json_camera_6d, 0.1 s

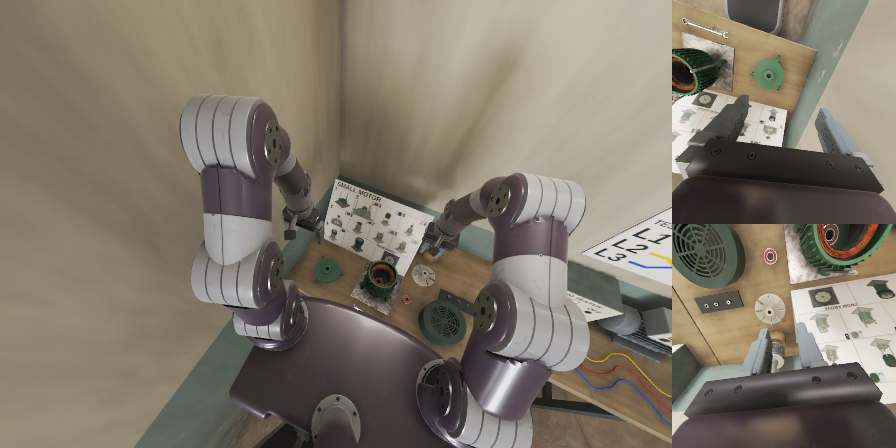R 328 94 784, -2 56 83, -89 -38 24, 36. L -97 32 716, 0 57 82, -92 -31 22, 94. Base. Camera 942, 0 -56 -83
{"right": {"position": [0.328, 0.094, 0.784], "rotation": [-0.450, 0.734, -0.509, -0.893, -0.380, 0.242], "gripper": 0.036}, "left": {"position": [-0.097, 0.032, 0.716], "rotation": [-0.382, 0.763, -0.522, -0.924, -0.315, 0.216], "gripper": 0.094}, "base": [0.000, 0.000, 0.000]}

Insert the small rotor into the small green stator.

{"right": {"position": [0.376, 0.062, 0.801], "rotation": [-0.474, 0.727, -0.497, -0.881, -0.396, 0.260], "gripper": 0.036}, "left": {"position": [-0.097, 0.032, 0.716], "rotation": [-0.381, 0.762, -0.523, -0.924, -0.315, 0.216], "gripper": 0.094}, "base": [0.000, 0.000, 0.000]}
